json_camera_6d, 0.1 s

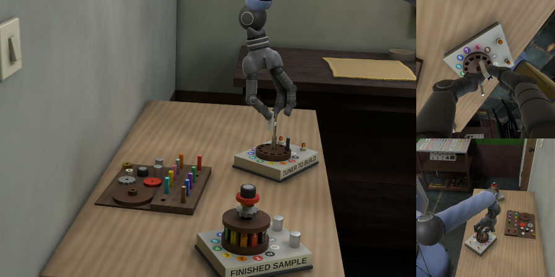R 175 -74 1915, 21 96 17, 93 -25 25, 15, tips 0 -12 176, 15 11 179, -15 39 178. Base. Camera 718, 4 -94 -33
{"arm": {"position": [0.175, -0.074, 1.915], "rotation": [-0.288, -0.105, 0.952, 0.934, -0.251, 0.255], "gripper": 0.015, "thumb": [0.000, -0.012, 0.176], "index": [0.015, 0.011, 0.179], "middle": [-0.015, 0.039, 0.178]}, "base": [0.000, 0.000, 0.000]}

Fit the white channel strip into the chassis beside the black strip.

{"arm": {"position": [0.204, -0.068, 1.919], "rotation": [0.050, -0.105, 0.993, 0.987, -0.145, -0.065], "gripper": 0.000, "thumb": [0.000, -0.008, 0.175], "index": [0.015, 0.006, 0.177], "middle": [-0.015, 0.039, 0.178]}, "base": [0.000, 0.000, 0.000]}
